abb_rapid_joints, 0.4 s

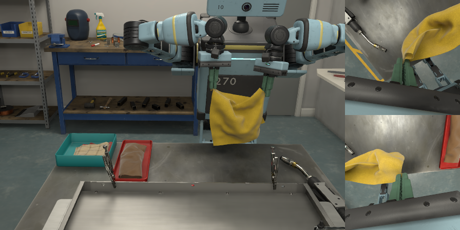R joints 136 36 -89 111 -66 97 68, 408 -133 300, 0 -1 -100, 17 -99 1, 2. L joints 137 29 -93 116 -73 83 -137, 401 64 272, 13 -10 -99, -68 -73 -1, 4. Torso joints 446. Base. Camera 1638 -235 659, -93 -3 -36, -4 100 1
T_ROB_R: MoveAbsJ [135.9,35.6,-88.6,111.1,-66.4,97.4,67.7], vmax, fine, tool0;
T_ROB_R: g_MoveTo 1.9;
T_ROB_L: MoveAbsJ [137.3,29.4,-92.8,116.2,-72.8,82.8,-136.6], vmax, fine, tool0;
T_ROB_L: g_MoveTo 3.7;
Set_torso [445.9];
Set_base [0.0,0.0,0.0];

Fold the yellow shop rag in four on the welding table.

T_ROB_R: MoveAbsJ [136.1,37.9,-87.3,120.6,-64.3,95.3,74.9], vmax, fine, tool0;
T_ROB_R: g_MoveTo 4.7;
T_ROB_L: MoveAbsJ [135.9,30.0,-94.1,125.0,-75.5,79.5,-128.7], vmax, fine, tool0;
T_ROB_L: g_MoveTo 6.3;
Set_base [0.0,-0.2,0.0];
